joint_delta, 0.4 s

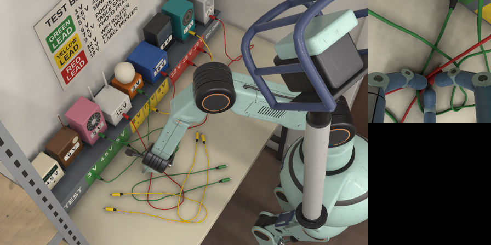R joints -38 48 102 115 -35 15, 463 242 6, 37 -29 -88, -21 -95 22, 15, tips 0 -13 130, 15 8 133, -14 8 133. Torso joints 287. Base. Camera -163 806 1541, 34 -41 -84, -83 -55 -7

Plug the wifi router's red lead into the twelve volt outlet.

R499505499499498501492t500502503i495498500m503499500 B500500500
